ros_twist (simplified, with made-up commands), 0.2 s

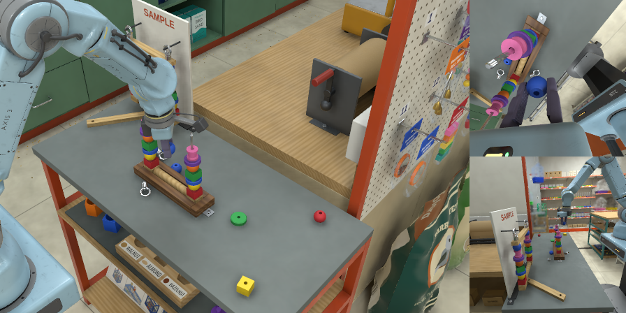R 496 -50 211, 6 -6 -100, -73 -68 0, 30. Camera -66 -765 963, 57 51 -65, 68 -73 2

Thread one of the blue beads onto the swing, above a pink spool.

twist: {linear: {x: 0.089, y: 0.010, z: 0.159}, angular: {x: 0.01, y: -0.01, z: -0.63}}
gripper: {position: 0.000}
